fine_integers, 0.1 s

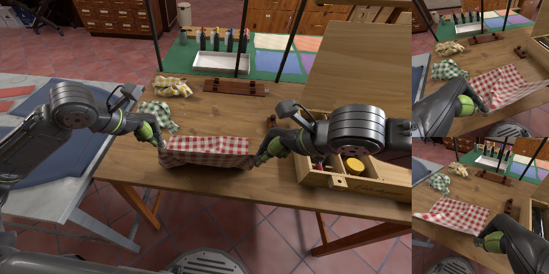R 363 -87 137, -25 42 -87, 96 4 -26, 0, tips 13 44 125, 17 52 126, 7 45 63, -10 43 56, -22 42 51. L 368 166 141, -21 -50 -84, -97 -3 26, 0, tips 10 -59 117, 22 -26 113, 6 -48 63, -10 -43 56, -22 -42 51. Base. Head 8 50. Camera 97 11 531, 64 9 -77, 14 -99 0
36321,-8732,13669,-18860,-18458,-1629,0,1336,4379,12509,1654,5235,12588,650,4476,6286,-1005,4327,5581,-2192,4174,5098,36825,16590,14087,19264,-17399,2503,0,981,-5924,11696,2160,-2574,11293,612,-4803,6339,-1003,-4315,5583,-2188,-4224,5117,0,0,0,1410,8731

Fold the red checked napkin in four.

36052,-8683,13339,-18853,-18393,-1518,0,1999,8140,10600,2435,1488,10396,652,4449,6259,-1017,4354,5561,-2157,4173,5098,36643,16561,13859,19284,-17321,2381,0,1771,-7451,10867,2328,-1896,10805,621,-4475,6276,-1017,-4343,5563,-2152,-4222,5117,-2,1,-1,1421,8731
